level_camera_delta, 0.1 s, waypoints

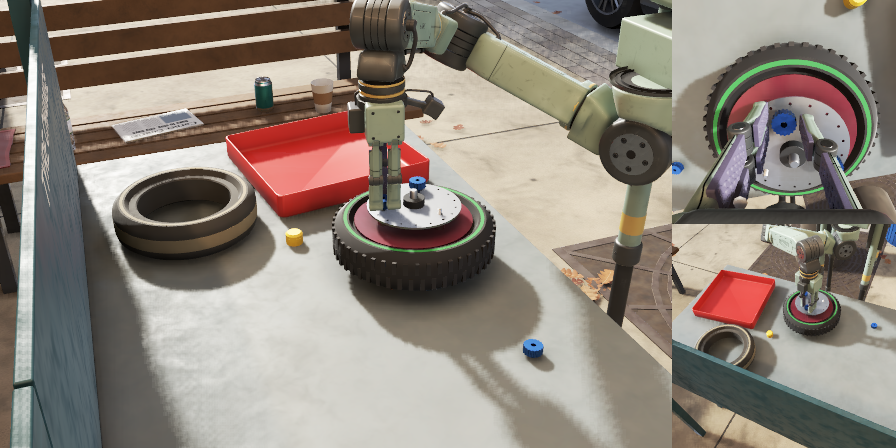R 49 534 1037, 0 100 0, -7 0 100, 31. Camera 1547, -2 49 87, 100 4 0

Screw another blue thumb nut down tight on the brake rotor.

R500500499500447500486
